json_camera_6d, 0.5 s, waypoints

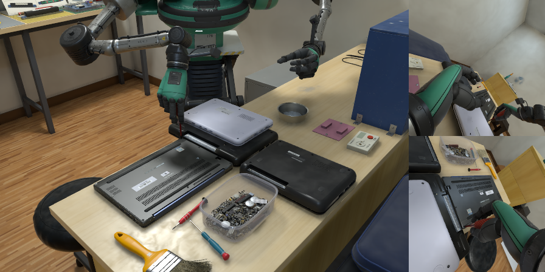R -71 -54 1055, -1 78 63, -16 62 -77, 9, tips 16 33 124, 24 58 125, 5 56 125, -10 43 56, -22 42 51. L 247 -215 1085, -89 27 -38, -46 -42 78, 42, tips 15 -18 124, 23 -75 126, 6 -75 125, -10 -40 66, -21 -39 60. Base. Camera 584, -2 -86 -51
{"right": {"position": [-0.071, -0.054, 1.055], "rotation": [0.987, 0.113, -0.118, -0.163, 0.617, -0.770], "gripper": 0.009, "thumb": [0.016, 0.033, 0.124], "index": [0.024, 0.058, 0.125], "middle": [0.005, 0.056, 0.125], "ring": [-0.010, 0.043, 0.056], "little": [-0.022, 0.042, 0.051]}, "left": {"position": [0.247, -0.215, 1.085], "rotation": [-0.056, -0.867, -0.495, -0.460, -0.418, 0.783], "gripper": 0.042, "thumb": [0.015, -0.018, 0.124], "index": [0.023, -0.075, 0.126], "middle": [0.006, -0.075, 0.125], "ring": [-0.010, -0.040, 0.066], "little": [-0.021, -0.039, 0.060]}, "base": [0.000, 0.000, 0.000]}

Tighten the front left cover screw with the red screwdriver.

{"right": {"position": [-0.071, -0.059, 1.053], "rotation": [0.951, -0.121, 0.286, 0.300, 0.596, -0.745], "gripper": 0.001, "thumb": [0.016, 0.049, 0.119], "index": [0.022, 0.050, 0.122], "middle": [0.005, 0.051, 0.122], "ring": [-0.010, 0.044, 0.056], "little": [-0.021, 0.042, 0.050]}, "left": {"position": [0.248, -0.215, 1.084], "rotation": [-0.050, -0.870, -0.491, -0.457, -0.417, 0.785], "gripper": 0.042, "thumb": [0.015, -0.018, 0.125], "index": [0.023, -0.075, 0.126], "middle": [0.006, -0.075, 0.125], "ring": [-0.010, -0.041, 0.066], "little": [-0.021, -0.039, 0.060]}, "base": [0.000, 0.000, 0.001]}
